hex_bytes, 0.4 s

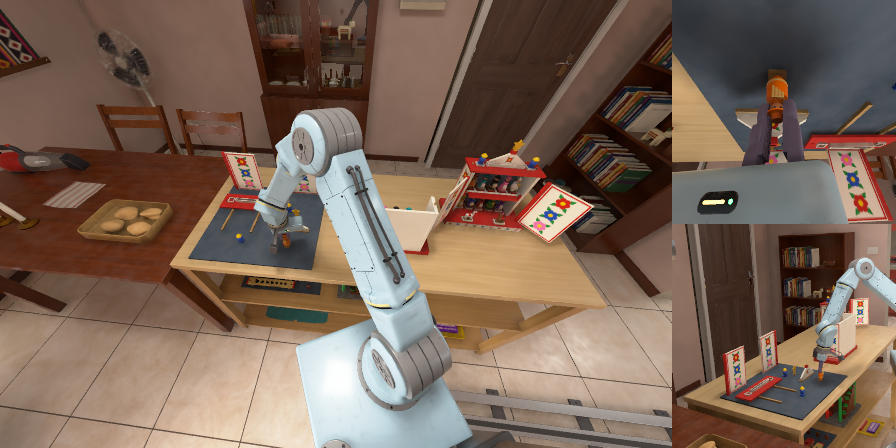R -192 641 499, -3 99 16, -98 0 -19, 13. Base. Head -19 49. Camera 710, 0 76 66, 100 0 0

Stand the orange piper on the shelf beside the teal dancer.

7E3800749800800800FFF800800800800800
